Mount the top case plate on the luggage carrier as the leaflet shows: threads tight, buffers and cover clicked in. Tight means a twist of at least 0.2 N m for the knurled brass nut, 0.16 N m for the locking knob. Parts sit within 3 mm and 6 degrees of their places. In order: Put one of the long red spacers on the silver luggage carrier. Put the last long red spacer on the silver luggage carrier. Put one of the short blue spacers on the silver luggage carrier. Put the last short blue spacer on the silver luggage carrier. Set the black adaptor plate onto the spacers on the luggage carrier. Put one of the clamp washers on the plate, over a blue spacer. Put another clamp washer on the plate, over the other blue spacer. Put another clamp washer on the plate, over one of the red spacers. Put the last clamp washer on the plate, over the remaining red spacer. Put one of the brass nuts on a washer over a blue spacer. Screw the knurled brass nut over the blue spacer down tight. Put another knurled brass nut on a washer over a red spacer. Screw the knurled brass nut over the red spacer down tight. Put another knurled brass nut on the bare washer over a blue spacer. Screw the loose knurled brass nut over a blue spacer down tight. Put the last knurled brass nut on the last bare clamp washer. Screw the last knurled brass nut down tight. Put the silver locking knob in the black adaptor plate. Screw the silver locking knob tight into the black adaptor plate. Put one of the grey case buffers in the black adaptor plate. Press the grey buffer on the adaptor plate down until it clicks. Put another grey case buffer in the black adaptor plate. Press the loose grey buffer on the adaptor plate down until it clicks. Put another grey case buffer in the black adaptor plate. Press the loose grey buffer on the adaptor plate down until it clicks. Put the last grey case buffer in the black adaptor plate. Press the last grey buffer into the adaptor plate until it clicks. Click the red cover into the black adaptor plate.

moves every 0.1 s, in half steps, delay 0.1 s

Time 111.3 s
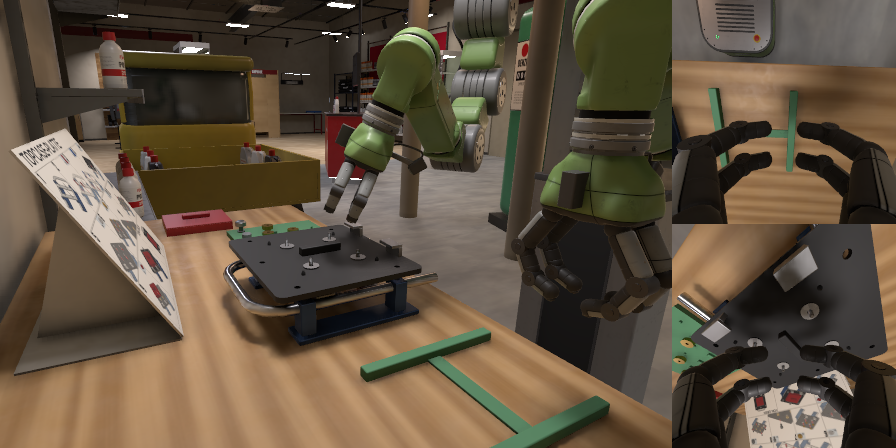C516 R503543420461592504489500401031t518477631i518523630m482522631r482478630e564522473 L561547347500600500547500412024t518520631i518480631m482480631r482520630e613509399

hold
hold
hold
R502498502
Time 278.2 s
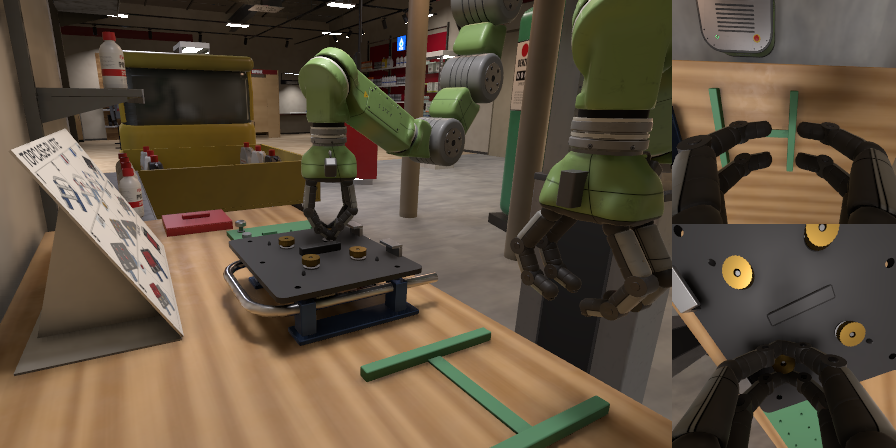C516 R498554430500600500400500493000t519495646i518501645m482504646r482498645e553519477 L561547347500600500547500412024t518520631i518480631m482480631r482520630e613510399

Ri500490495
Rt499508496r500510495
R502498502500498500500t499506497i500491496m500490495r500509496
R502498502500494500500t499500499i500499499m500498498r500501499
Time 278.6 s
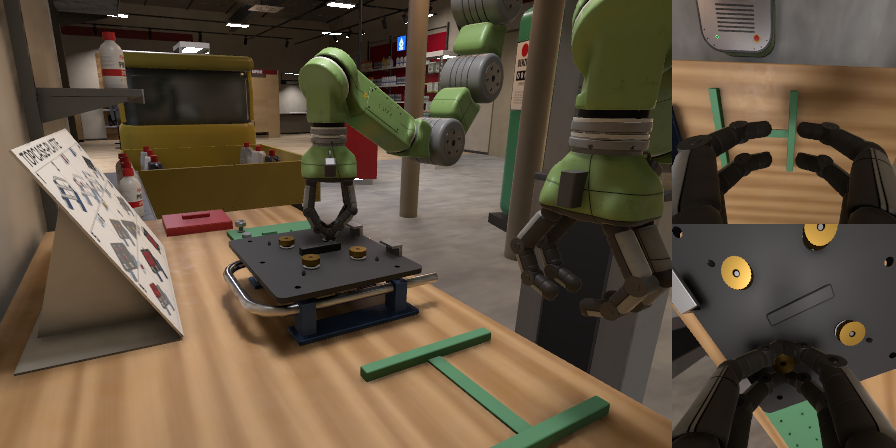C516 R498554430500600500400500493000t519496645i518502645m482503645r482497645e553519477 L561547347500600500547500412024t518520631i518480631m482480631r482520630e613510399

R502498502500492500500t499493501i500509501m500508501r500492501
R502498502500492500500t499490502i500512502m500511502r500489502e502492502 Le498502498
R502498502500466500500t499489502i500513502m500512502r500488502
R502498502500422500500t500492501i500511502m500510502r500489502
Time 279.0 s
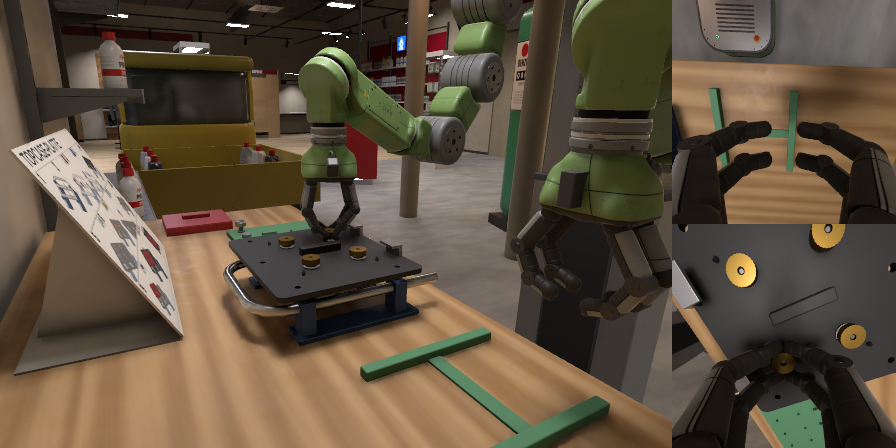C516 R498554430500600500401500486005t518489646i518510646m482510646r482490646e554518477 L561547347500600500547500412024t518520631i518480631m482480631r482520630e613511399

R502500502500392500500t500498500i500504500m500504500r500495500
R502498502500380500500t500501500i500500499m500499500r500499500
R502498502500378500500i500498500m500498500r500502500
R502498500498378500500
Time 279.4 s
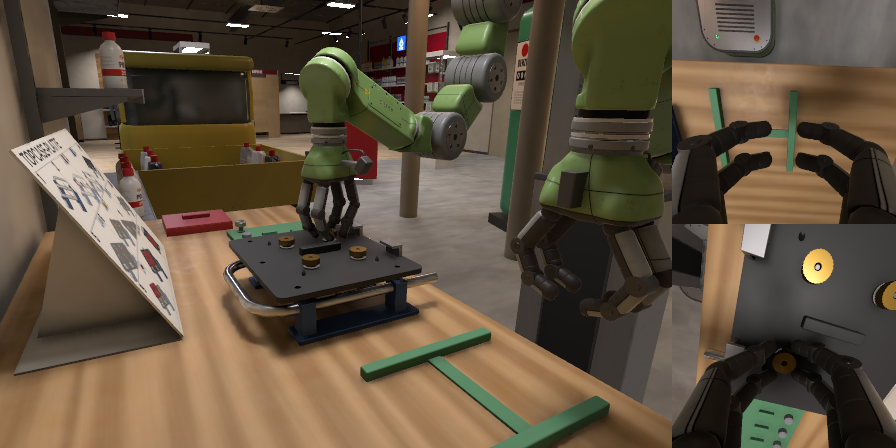C516 R499554430500600500448500415014t518485647i518515646m482515647r482484647e554515477 L561547347500600500547500412024t518520631i518480631m482480631r482520630e613511399

R502498502500378500500
R502498502500378500500i500499500
R500498502500380500500
R500500502500378500500
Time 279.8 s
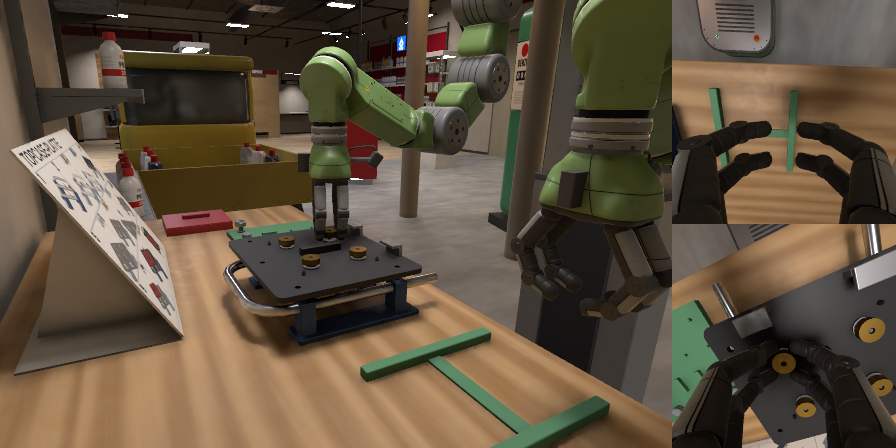C516 R499553430500600500523500403013t518485647i518515647m482514647r482485647e555513478 L561547347500600500547500412024t518520631i518480631m482480631r482520630e613511399

R502500502500378500500
R502498502500378500500
R502498502500378500500
R502498502500378500500
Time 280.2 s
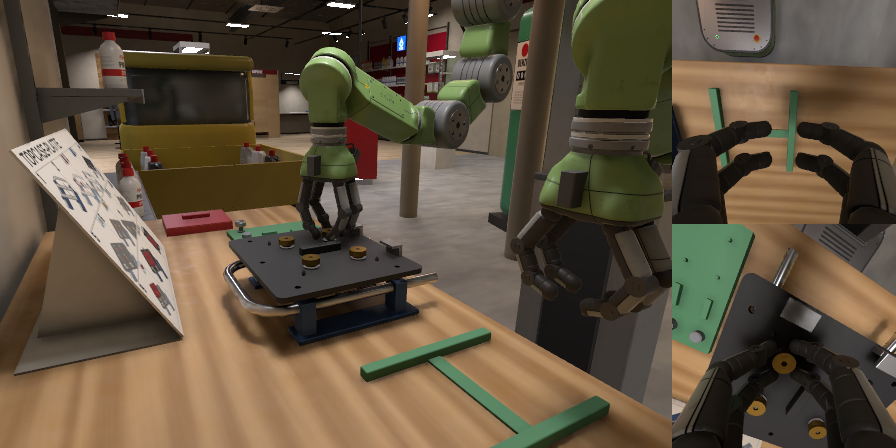C516 R498553430500600500590500456013t518485647i518514647m482514647r482485647e555510478 L561547347500600500547500412024t518520631i518480631m482480631r482520630e613511399

R502498502498378500500
R502498502498378500500
R502500502500378502500
R502500500500378502500
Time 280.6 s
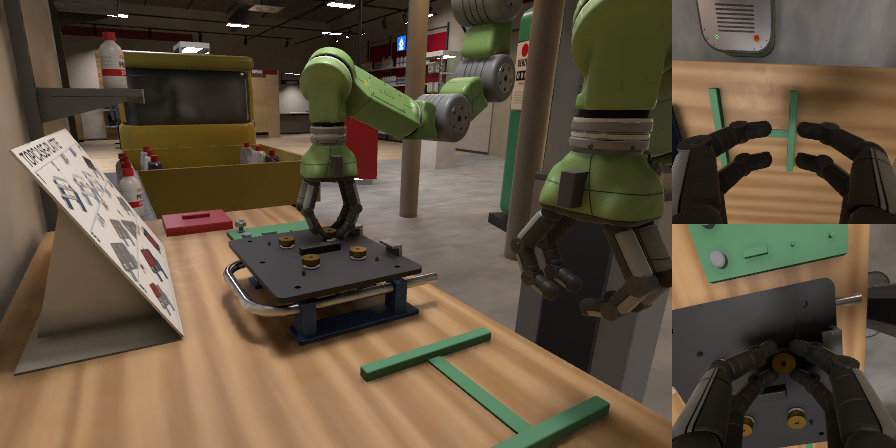C516 R498554430500600500586500551013t518485647i518514647m482514647r482485647e556506479 L561547347500600500547500412024t518520631i518480631m482480631r482520630e613511399

R502498500500380500500
R502498502500380500500
R502498502500378500500
R502500502500378500500
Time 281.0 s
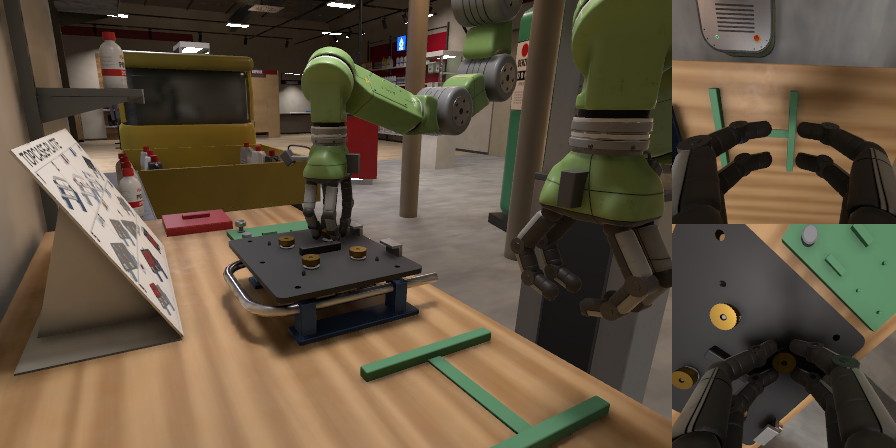C516 R499554430500600500526500596013t518485647i518514647m482514647r482485647e557504479 L561547347500600500547500412024t518520631i518480631m482480631r482520630e613511399

R500498502498378500500
R500498502498378500500
R502498502500406500500
R502498502500452502500
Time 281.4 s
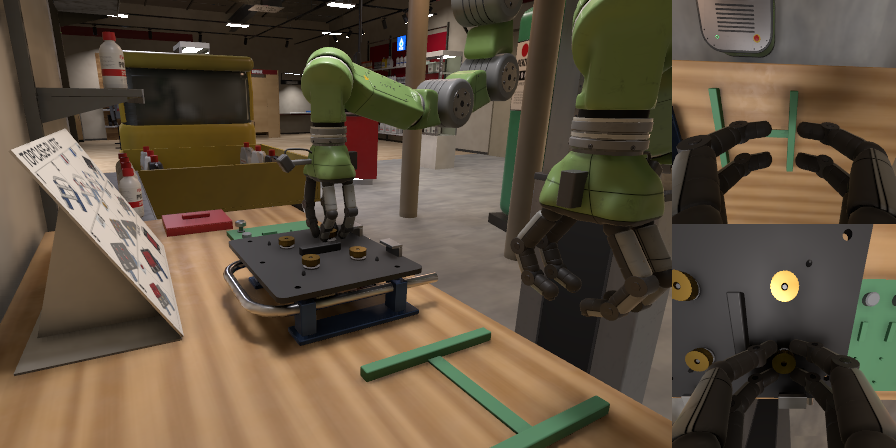C516 R499553430500600500439500579013t518485647i518514647m482514647r482485647e557499480 L561547347500600500547500412024t518520631i518480631m482480631r482520630e613511399

hold
hold
R502500502500504500500t500503500i500497500m500497500r500503500
R502500502500506500500t500506500i500494500m500494500r500505500
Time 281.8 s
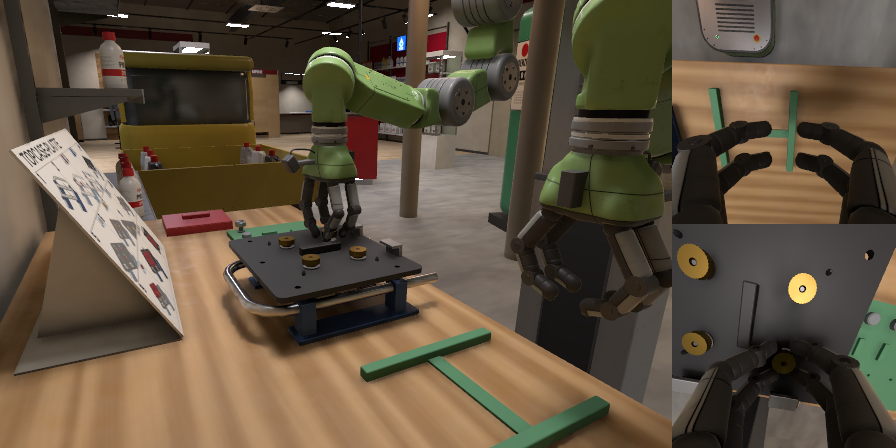C516 R498553430500600500434500575013t518485647i518514647m482514647r482485647e557499480 L561547347500600500547500412024t518520631i518480631m482480631r482520630e613511399

R502498502500510500500r500506500
R502498500500520500500t500506500i500494500m500494500r500506500
R502498502500558500500t500501500i500494500m500494500r500506500
R502498502500596500500t500503498i500496498m500496498r500504498
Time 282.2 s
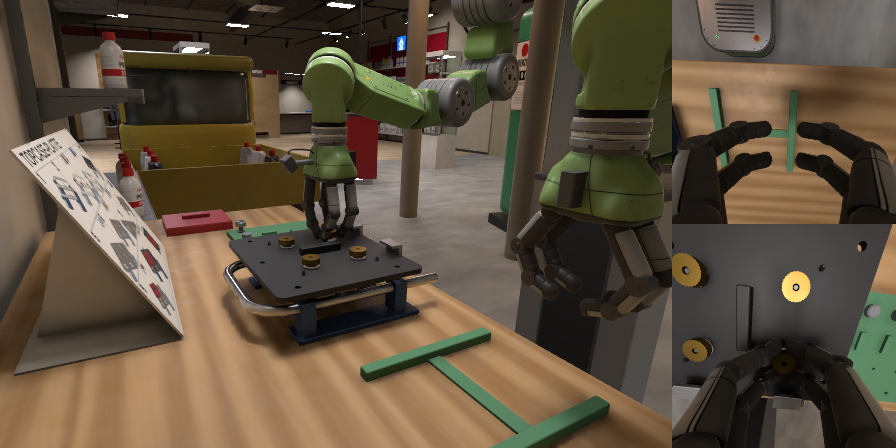C516 R499553430500600500451500587000t518492647i518508647m482508648r482492647e557500480 L561547347500600500547500412024t518520631i518480631m482480631r482520630e613511399

R500500502500618500500t500508496i500489495m500489495r500510495
R502500502500622500500t500514494i500483491m500483491r500516491
R502498502500622500500t500515493i500480489m500479489r500520490
R502498502500622500500
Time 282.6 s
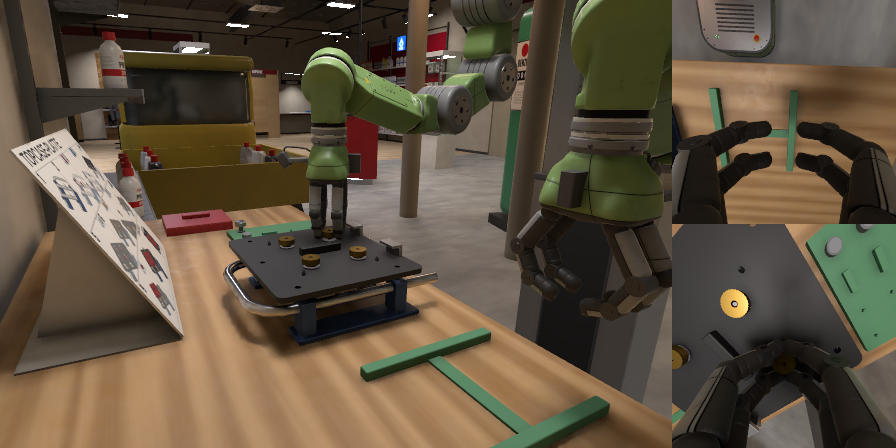C516 R499554430500600500524500597000t519494646i518505646m482506646r482494646e557503480 L561547347500600500547500412024t518520631i518480631m482480631r482520630e613511399

R502498502500622500500i500481490
R502496502500622500500
R502496502500620500500
R502498502500620500500
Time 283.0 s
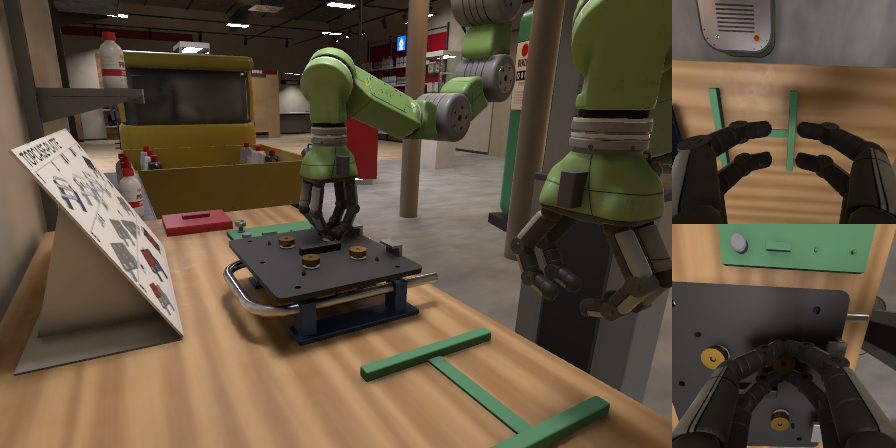C516 R499554430500600500594500533000t519494646i518505646m482505646r482494646e556508479 L561547347500600500547500412024t518520631i518480631m482480631r482520630e613511399

R500498502500622500500
R502498502500622500500
R502498502500622500500
R502498502500622500500
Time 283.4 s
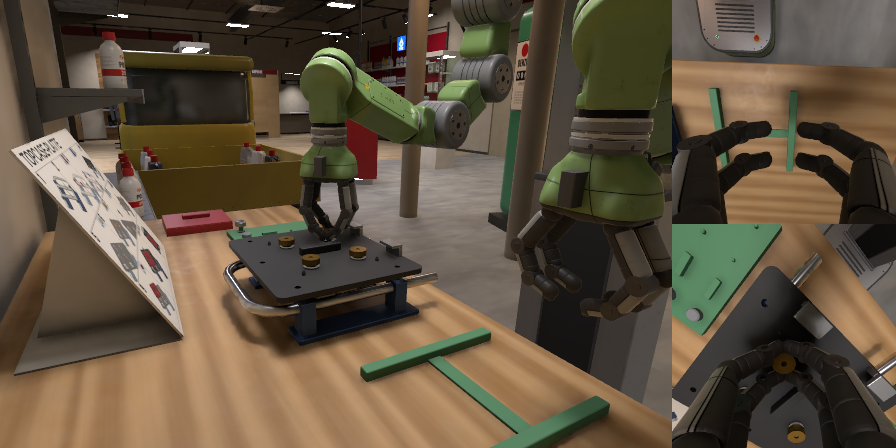C516 R499554430500600500591500458000t519494646i518505646m482505646r482495646e556511479 L561547347500600500547500412024t518520631i518480631m482480631r482520630e613511399

R502498502500622500500
R502498502500622500500
R502498502500622500500
R502498502500622500500
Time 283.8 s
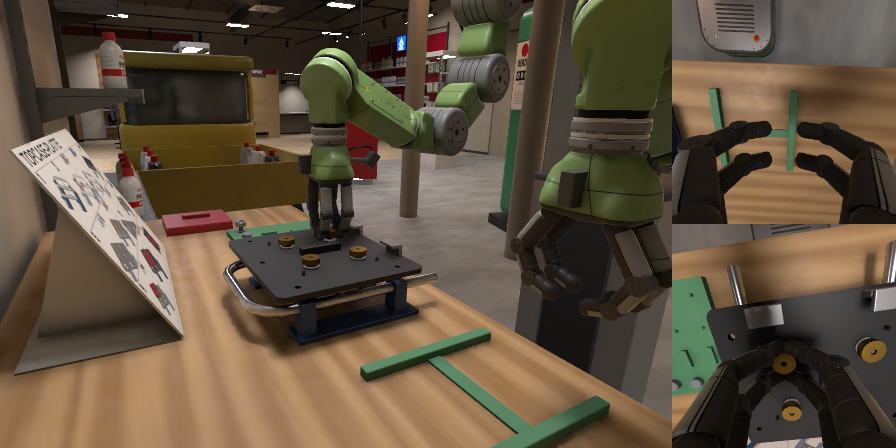C516 R499554430500600500514500401000t519495646i518505646m482505646r482495646e555515478 L561547347500600500547500412024t518520631i518480631m482480631r482520630e613511399

R502496502500622500500
R502498502500622500500e494504497
R502498502500620500500e496498500
R502498502500620500500
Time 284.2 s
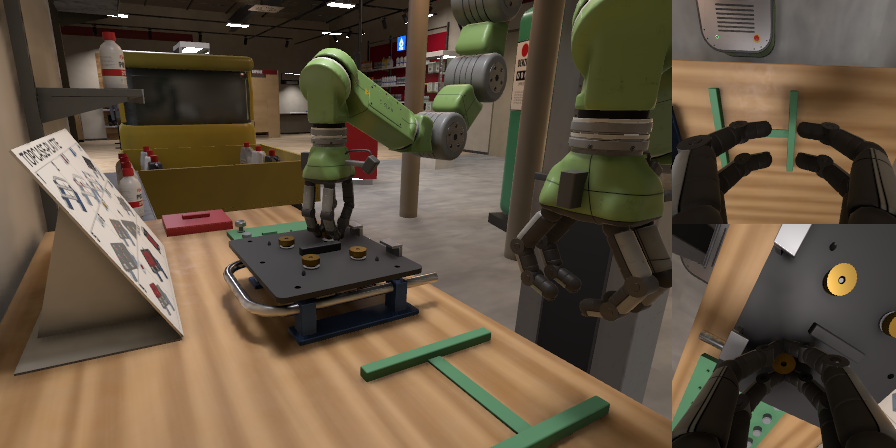C516 R498554430500600500433500426000t519495646i518505646m482505646r482495646e554516477 L561547347500600500547500412024t518520631i518480631m482480631r482520630e613511399

R502498502498622500500e498498500 Le498502498
R502496502498622500500
R502498502500622500500
R502498502500614500500
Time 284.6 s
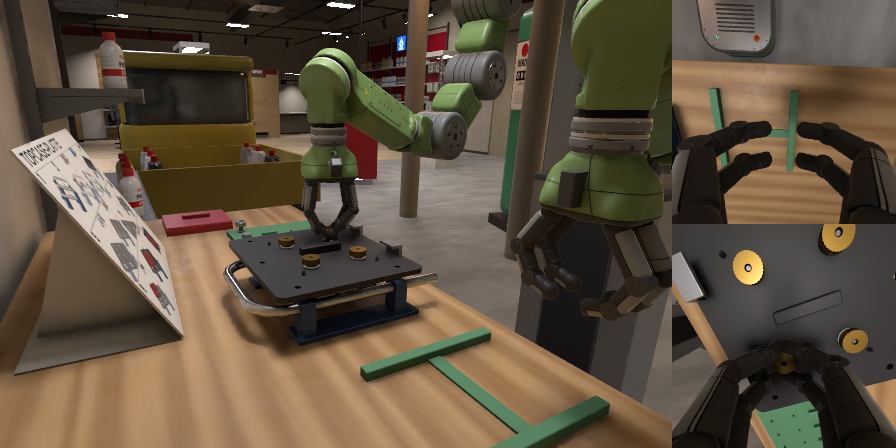C516 R499554430500600500400500493000t519495646i518505646m482505646r482495646e554516478 L561547347500600500547500412024t518520631i518480631m482480631r482520630e613511399

R502496502500574502500
hold
R502498502500504500500
hold
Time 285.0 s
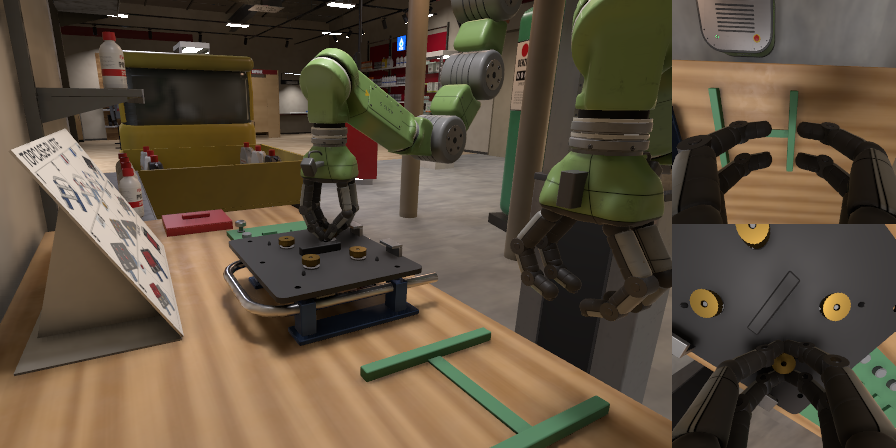C516 R498554430500600500407500536000t519495646i518505646m482505646r482495646e554518477 L561547347500600500547500412024t518520631i518480631m482480631r482520630e613511399

Rt500513494m500481490r500518490
R502496502500496500500t500508496i500487493m500487493r500512493
R502496502500494500500t500498499i500499498m500499498r500500498
R502498502500492500500t500492500i500508500m500508500r500492500
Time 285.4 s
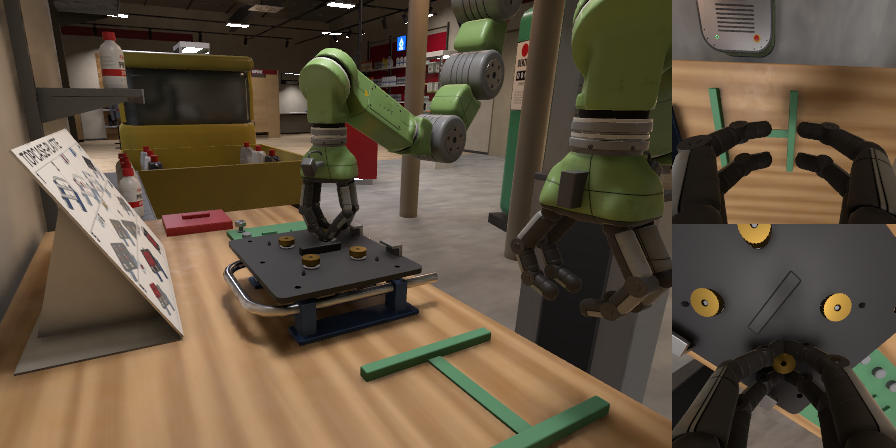C516 R498554430500600500406500535000t519494646i518506646m482506646r482494646e554518477 L561547347500600500547500412024t518520631i518480631m482480631r482520630e613511399

R502498502500484500500t499492501i500508501m500508501r500492501
R502496502500448500500t499493501i500508501m500508501r500493501
R502498502500410500500t500497501r500496501
R502500502500390500500t500499500i500502500m500502500
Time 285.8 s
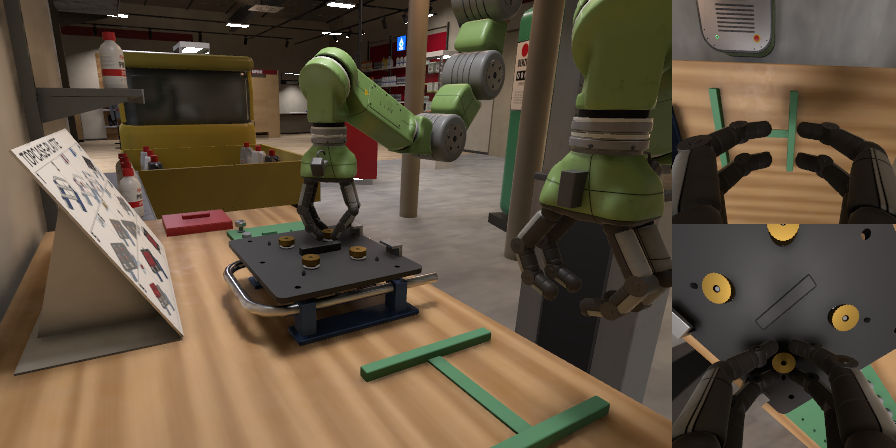C516 R499554430500600500400500509012t518486646i518514647m482513647r482486646e554517477 L561547347500600500547500412024t518520631i518480631m482480631r482520630e613511399

R502500500500386500500r500500501
R502500502500384500500i500499500r500501500
R500498502500384500500r500501500
R502498502500386500500
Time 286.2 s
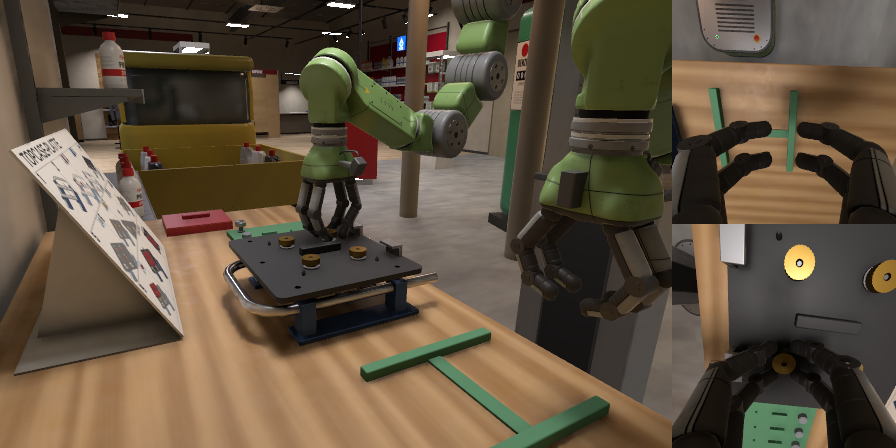C516 R499554430500600500426500432013t518485646i518515647m482515647r482486647e555515478 L561547347500600500547500412024t518520631i518480631m482480631r482520630e613511399

R502498502500386500500
R502498502500386500500
R502498502500386500500
R500498502500386500500
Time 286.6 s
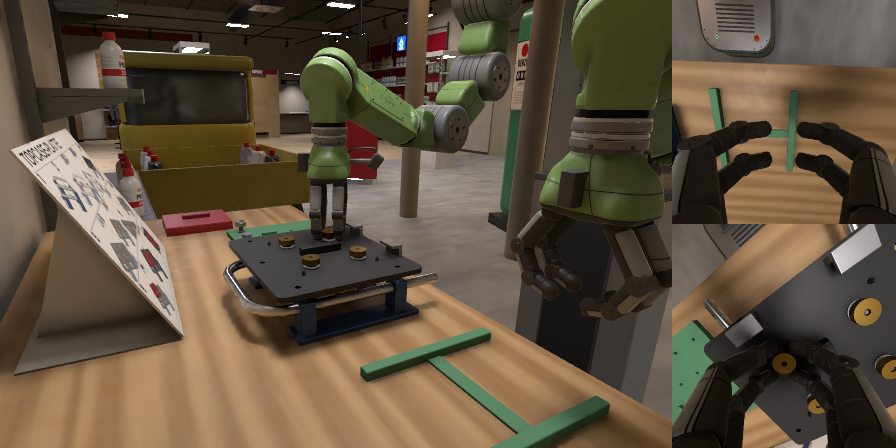C516 R499554430500600500500500400013t518485646i518514647m482515646r482486647e555513478 L561547347500600500547500412024t518520631i518480631m482480631r482520630e613511399

R502500502500384500500
R502500502500384500500
R502500502500386500500
R500498500500386500500
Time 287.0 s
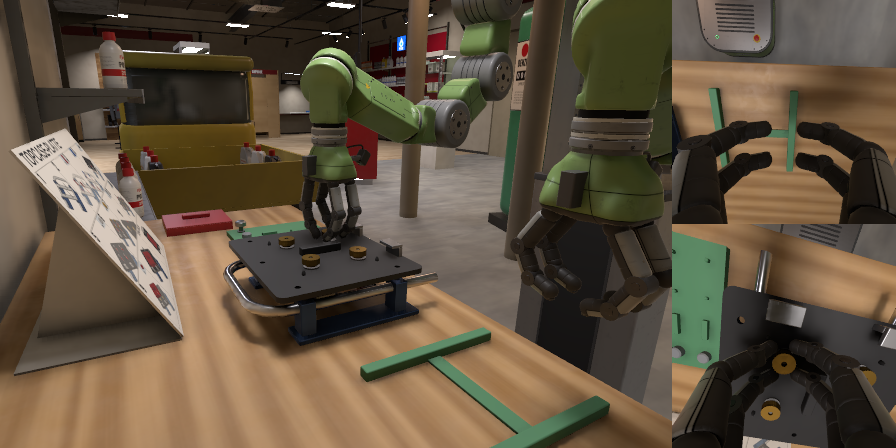C516 R499554430500600500574500433013t518485646i518514647m482515646r482486647e556510479 L561547347500600500547500412024t518520631i518480631m482480631r482520630e613511399

R502498502500386500500
R502498502500386500500
R502498502500386500500
R502498502500384500500
